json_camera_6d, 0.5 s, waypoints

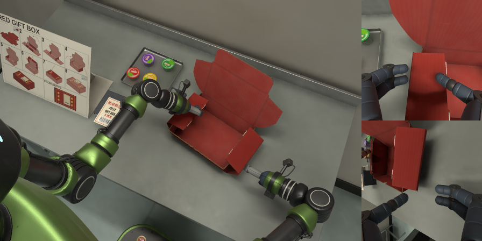R 240 176 1077, -33 -7 94, 80 51 32, 48, tips 0 -33 129, 12 32 131, -12 32 130. L 37 -67 1213, 40 -7 91, 78 55 -30, 48, tips 0 33 129, 12 -32 131, -12 -32 131. Base. Camera 1147, -2 -45 -89
{"right": {"position": [0.240, 0.176, 1.077], "rotation": [0.503, -0.857, 0.109, 0.800, 0.509, 0.318], "gripper": 0.048, "thumb": [0.000, -0.033, 0.129], "index": [0.012, 0.032, 0.131], "middle": [-0.012, 0.032, 0.130]}, "left": {"position": [0.037, -0.067, 1.213], "rotation": [0.480, -0.832, -0.279, 0.778, 0.551, -0.302], "gripper": 0.048, "thumb": [0.000, 0.033, 0.129], "index": [0.012, -0.032, 0.131], "middle": [-0.012, -0.032, 0.131]}, "base": [0.000, 0.000, 0.000]}

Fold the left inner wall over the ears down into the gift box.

{"right": {"position": [0.240, 0.177, 1.077], "rotation": [0.503, -0.857, 0.109, 0.800, 0.510, 0.318], "gripper": 0.047, "thumb": [0.000, -0.033, 0.129], "index": [0.012, 0.032, 0.131], "middle": [-0.012, 0.032, 0.130]}, "left": {"position": [0.027, -0.041, 1.201], "rotation": [0.454, -0.850, -0.266, 0.804, 0.520, -0.288], "gripper": 0.048, "thumb": [0.000, 0.033, 0.130], "index": [0.012, -0.032, 0.131], "middle": [-0.012, -0.032, 0.131]}, "base": [0.022, 0.029, -0.038]}
